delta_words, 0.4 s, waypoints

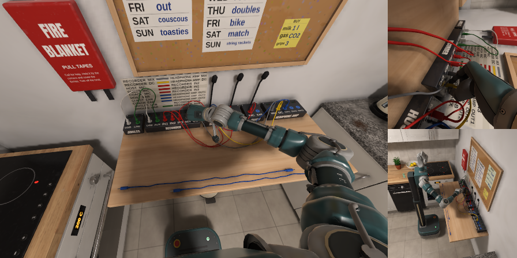R 2 538 522, -2 63 77, -100 -1 -2, 0, tips 13 37 123, 16 57 126, 7 45 63, -10 43 56, -22 42 51. Base. Head -7 52. Camera 1528, 0 78 62, 100 0 0

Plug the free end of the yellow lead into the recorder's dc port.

R right 3 down 4 tipleft 5t506529487i507466482m500500500r500500500l500500500 B500500500
